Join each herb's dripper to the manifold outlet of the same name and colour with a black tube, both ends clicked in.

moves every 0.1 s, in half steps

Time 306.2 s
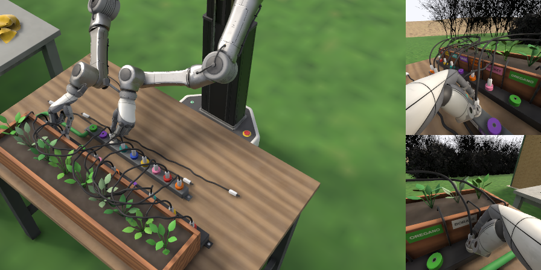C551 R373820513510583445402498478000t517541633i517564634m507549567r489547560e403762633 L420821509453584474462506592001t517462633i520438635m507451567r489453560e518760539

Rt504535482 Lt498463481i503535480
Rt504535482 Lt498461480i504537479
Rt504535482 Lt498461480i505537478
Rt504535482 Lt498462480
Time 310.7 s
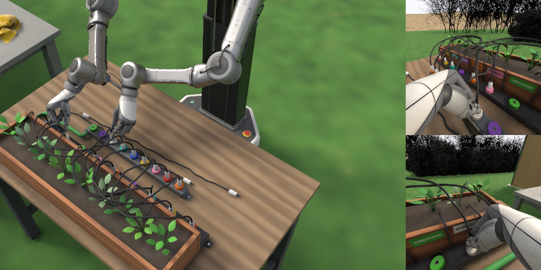C551 R373815513512584447403500477000t517542635i518560637m507547577r489544568e401760632 L421816509450584479462500592000t516461635i518443636m506453576r489456567e521758536

R499518506t501511497 L500516497
R498520507t501511497 L498518494m500500501
R496522508t501511497 L499522496
R498526507t501511497 L500526497
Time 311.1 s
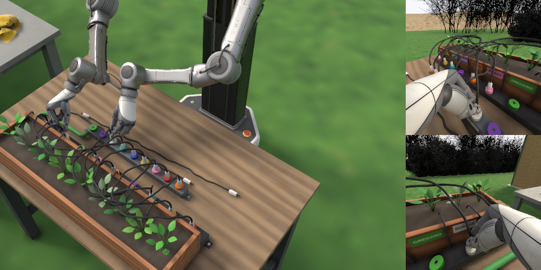C551 R373816514512584447403500477000t517542635i518560637m507547577r489544568e401760633 L420816509450584479462500592000t516461636i518443636m506453576r489456568e521758536

R499532506t501511497 L502530499
R500534503t501511497 L502530499
R498532504t501511497 L502532499
R496534505t501511497 L502532499
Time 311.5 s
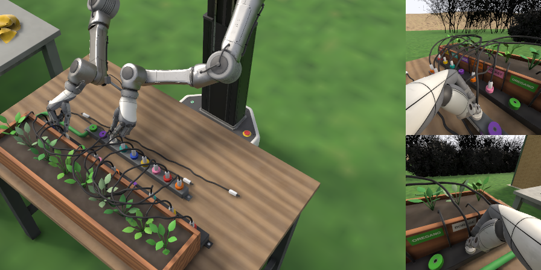C551 R373817514512584447403499477000t517542635i518560637m507547577r489544568e402761632 L421817509450584479462500592000t516461636i518443636m506453577r489456568e521759537

R496534505t501511497 L502534499
R498534507t501511497
R498532507t501511497e503502500 L502530499
R498526504504502499500e502500499 L499524498
